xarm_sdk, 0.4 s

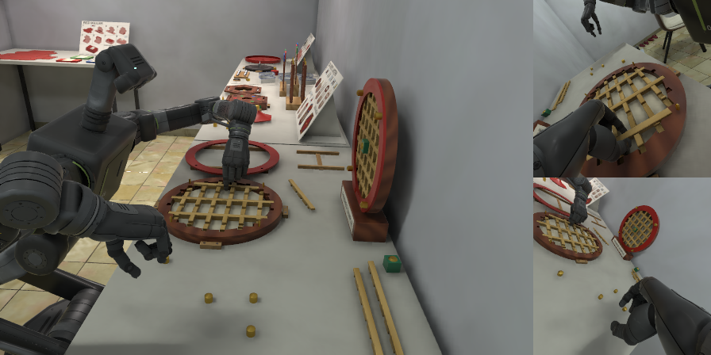R 403 -466 153, 13 11 -98, 75 63 17, 16, tips 15 25 124, 15 69 125, 7 43 74, -10 41 66, -21 39 60. L 460 79 29, -11 -5 -99, -2 100 -5, 1, tips 15 -35 124, 16 -57 126, 7 -45 62, -10 -43 56, -21 -40 52. Base. Camera 593 -975 547, -1 91 -42, 100 3 4
right.set_servo_cartesian([402.9, -466.0, 152.9, 170.0, 0.1, 130.1])
right.set_gripper_position(140)
right.move_thumb(15.4, 25.2, 124.2)
right.move_index(15.3, 68.7, 125.3)
right.move_middle(6.7, 43.3, 73.7)
right.move_ring(-9.7, 40.5, 66.4)
right.move_little(-21.3, 39.0, 59.8)
left.set_servo_cartesian([460.4, 78.8, 28.6, -177.3, -6.1, -178.9])
left.set_gripper_position(10)
left.move_thumb(15.2, -34.8, 124.2)
left.move_index(15.9, -57.0, 125.8)
left.move_middle(6.6, -45.1, 62.5)
left.move_ring(-10.2, -43.1, 56.2)
left.move_little(-21.3, -40.4, 51.8)
base.move(0.0, 0.0, 0.0)

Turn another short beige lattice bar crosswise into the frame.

right.set_servo_cartesian([403.0, -465.8, 153.0, 170.0, 0.1, 130.1])
right.set_gripper_position(138)
right.move_thumb(15.3, 24.9, 124.2)
right.move_index(15.0, 68.8, 125.1)
right.move_middle(6.6, 43.3, 73.9)
right.move_ring(-9.7, 40.5, 66.0)
right.move_little(-21.1, 39.0, 59.8)
left.set_servo_cartesian([460.5, 78.4, 24.9, -177.4, -6.1, -178.8])
left.set_gripper_position(0)
left.move_thumb(16.9, -44.6, 121.3)
left.move_index(17.4, -46.7, 122.3)
left.move_middle(6.5, -45.1, 62.3)
left.move_ring(-10.6, -42.5, 55.7)
left.move_little(-20.8, -40.3, 52.2)
